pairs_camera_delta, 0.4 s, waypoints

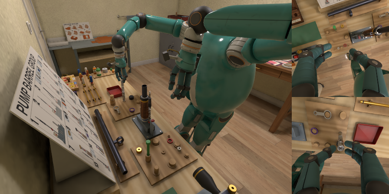R -152 -113 992, 1 84 55, -62 -42 66, 21, tips 0 -20 146, 12 18 147, -12 19 147. L 100 -23 558, -24 84 49, -15 -53 83, 45, tips 0 32 146, 12 -30 147, -12 -30 146. Base. Camera 617, -1 -84 -54

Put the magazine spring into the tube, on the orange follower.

R: position x=+0 y=+0 z=+0 grip=-10 thumb thumb_x=+0 thumb_y=+5 thumb_z=+0 index index_x=+0 index_y=-6 index_z=+0 middle middle_x=+0 middle_y=-4 middle_z=+0 | L: position x=+0 y=+0 z=+0 grip=-1 thumb thumb_x=+0 thumb_y=+0 thumb_z=+0 index index_x=+0 index_y=+0 index_z=+0 middle middle_x=+0 middle_y=+0 middle_z=+0 | base forward=+0 left=+0 turn_left=+0.0
